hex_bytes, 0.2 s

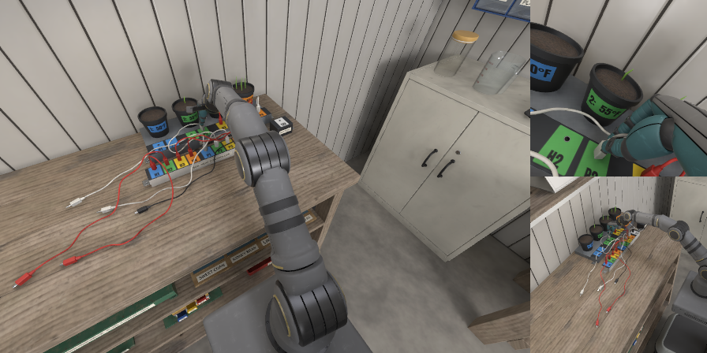R -222 493 693, -27 96 3, -35 -12 93, 0, tips 15 35 105, 13 48 107, 5 38 54. Base. Head -30 49. Camera 570, 0 75 66, 100 0 0

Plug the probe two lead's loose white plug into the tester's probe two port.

8067FF7E1800800800FFF800800800800800800800800800800800800800800
